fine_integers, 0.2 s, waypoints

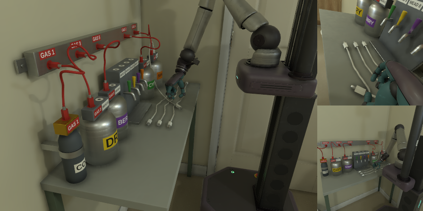R 423 0 44, -22 22 -95, 72 70 0, 15, tips 17 26 107, 17 68 108, 6 44 74, -10 40 66, -22 39 59. Base. Camera 250 1084 508, 22 -88 -41, -97 -24 0
42328,41,4444,-11073,-26228,-1683,1464,1727,2608,10664,1724,6783,10774,597,4360,7450,-1008,4016,6648,-2156,3890,5916,0,0,0

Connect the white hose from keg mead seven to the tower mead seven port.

42020,361,3094,-11084,-26223,-1685,1567,1727,2508,10664,1732,6839,10758,660,4326,7505,-1011,4019,6624,-2139,3930,5912,-8,-7,-3
